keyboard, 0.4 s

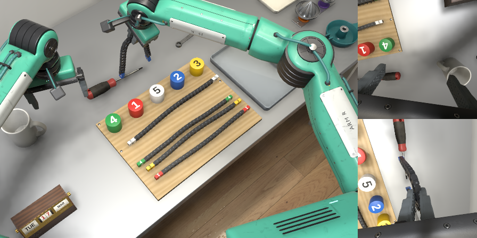R -113 839 723, -23 93 29, -59 -37 71, 9. L -278 819 514, 0 100 0, -95 0 -31, 110. Camera 1045, 1 87 49, 100 -1 0

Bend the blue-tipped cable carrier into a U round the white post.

R> a6 f20 w6 i1 j1 x9
